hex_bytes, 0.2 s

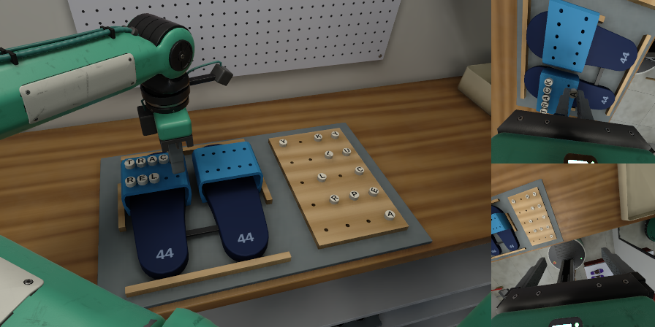R 419 165 484, 0 100 0, 99 0 15, 110. L -107 439 462, 1 100 -1, 32 -1 -95, 15. Camera 565, 2 69 72, 100 -3 0

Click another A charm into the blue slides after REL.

80080080080080080000073E79F8488018028A3FF4
